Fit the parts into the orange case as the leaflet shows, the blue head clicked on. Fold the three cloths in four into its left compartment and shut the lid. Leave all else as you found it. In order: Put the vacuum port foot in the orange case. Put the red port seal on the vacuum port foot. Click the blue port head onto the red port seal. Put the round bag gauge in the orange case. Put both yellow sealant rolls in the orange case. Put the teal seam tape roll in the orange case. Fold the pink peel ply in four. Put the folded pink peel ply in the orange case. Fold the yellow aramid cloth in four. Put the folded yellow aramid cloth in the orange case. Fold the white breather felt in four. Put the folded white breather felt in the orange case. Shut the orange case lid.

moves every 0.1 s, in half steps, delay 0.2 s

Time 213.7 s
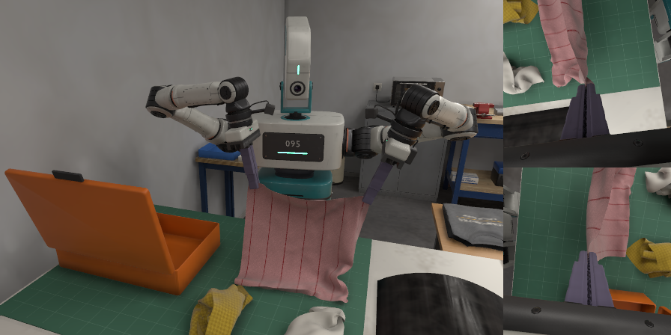C520 R501598484520598493466500406002e430548535 L570598459468594511534500594002e643560502

R483454464498500493500e509490499 L490452463500500506500e461476484
R483454464496500492500 L490452463501500504500e456474487
R482454466496502494500 L489452464501500504500
R482452466496502494500 L489452466502500507500
R483452469498500495500 L490452467502500507500
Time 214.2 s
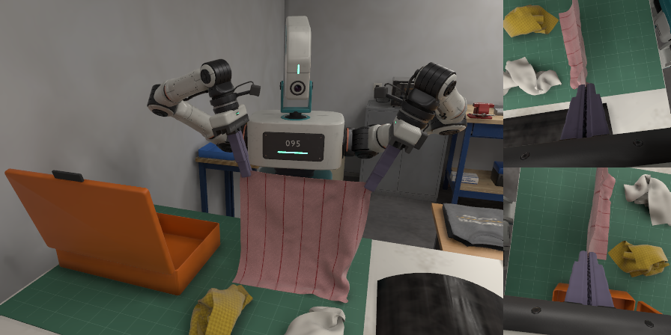C520 R496586474528596491467501406002e431547534 L567584448463592513534500594002e632555497

R487462476498500495500 L495462473501500504500
R490474486 L498474482
R494486494 L499486491500500500500
R499496497500500500500
hold
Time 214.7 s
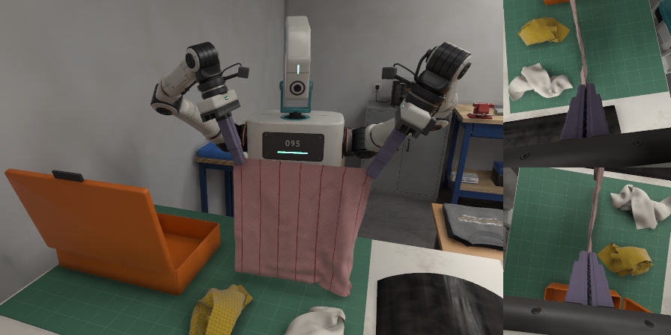C520 R492575467532594489466500406002e435546532 L565574442459590515534500594002e618551493

hold
R497500501
hold
hold
hold
